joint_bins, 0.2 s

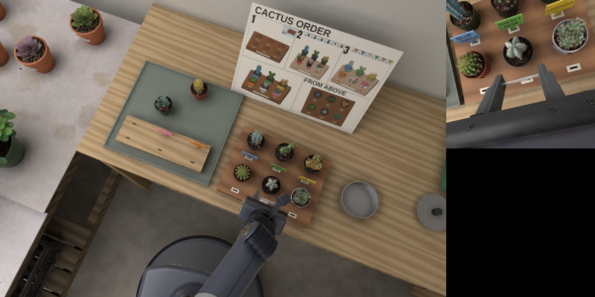R joints 28 0 115 17 34 -27, 413 -144 106, 54 -10 -84, -20 -98 -1, 49. Torso joints 393. Base. Camera 279 -49 1048, 26 6 -96, 21 -98 0

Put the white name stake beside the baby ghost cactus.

127 128 130 126 125 130 99 128 128 128 128
